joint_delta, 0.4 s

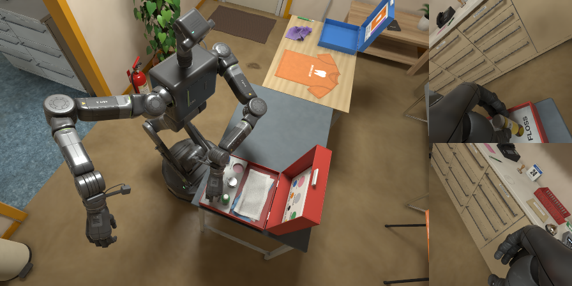R joints 54 124 -57 106 -92 52 -143, 273 -655 1062, 1 0 -100, 74 -67 0, 24, tips 15 27 124, 21 67 125, 4 66 125, -12 67 122, -28 69 109. L joints 73 -12 -92 76 50 -56 37, 392 -263 853, 0 0 -100, -53 85 0, 12, tips 15 -33 124, 24 -61 125, 6 -61 125, -10 -43 56, -22 -41 51. Torso joints 292. Base. Camera 632 -566 1949, -32 41 -85, 76 65 3

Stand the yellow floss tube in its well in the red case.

R500500500500500500500501t500500500i500500500m500500500r499500500l501500500 L482514492512466524515488t502483495i498510497m499508497r500500500l501500500
